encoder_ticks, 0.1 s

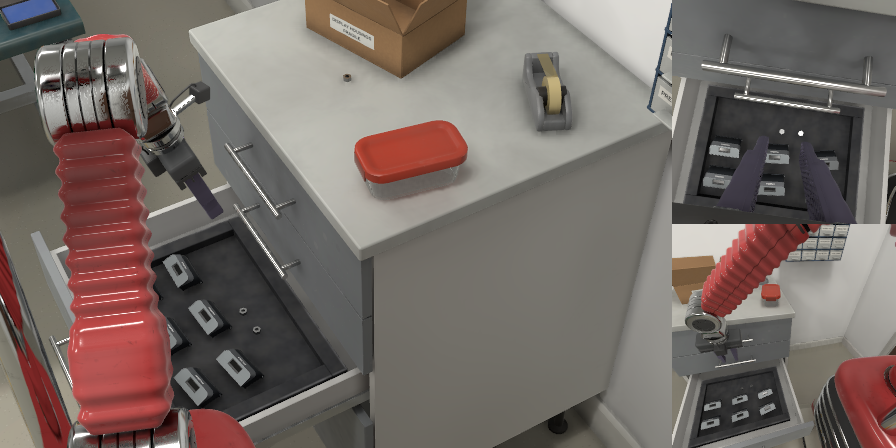R joints -76 41 93 -25 42 87, 251 603 315, 31 5 -95, 13 -99 -1, 36. Camera 25 -637 1506, 24 66 -71, 93 -37 -3
1183,2509,3107,1761,2525,3039,36

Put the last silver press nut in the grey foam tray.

1184,2458,3088,1790,2592,2999,36
